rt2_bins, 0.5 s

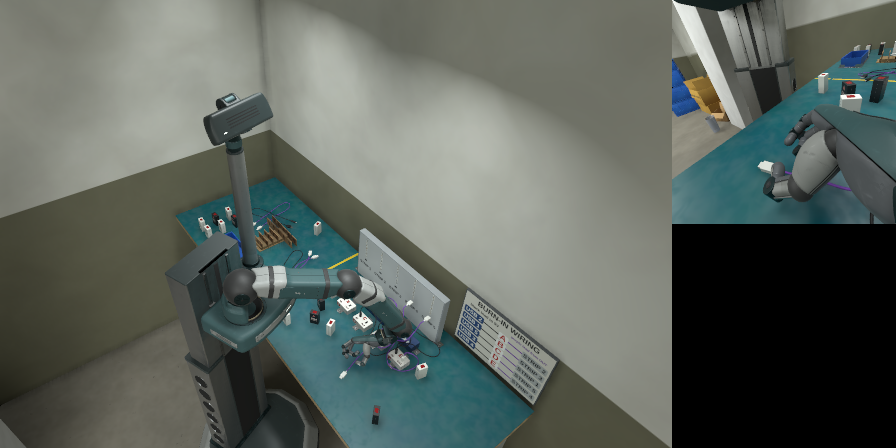R 348 215 52, -4 -77 -64, -100 5 0, 18, tips 17 24 106, 17 70 108, 6 44 74. Base. Camera 838 -699 1617, -40 65 -65, 84 53 1

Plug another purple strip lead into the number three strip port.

0 128 128 115 128 128 128 207 128 128 128 128 128 128 128 128 128 128 128 128
